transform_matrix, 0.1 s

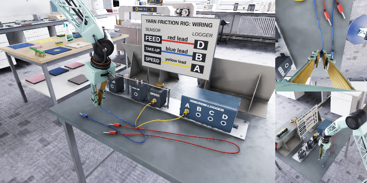R 685 -46 82, 5 30 -95, -98 19 1, 13. Camera 149 -687 582, 71 51 -48, 57 -82 -2
matrix: -0.186 -0.981 0.049 0.685 -0.934 0.192 0.300 -0.046 -0.304 0.010 -0.953 0.082; gripper: 0.013

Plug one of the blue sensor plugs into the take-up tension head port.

matrix: -0.336 -0.936 0.103 0.696 -0.893 0.351 0.281 -0.057 -0.300 0.002 -0.954 0.089; gripper: 0.000
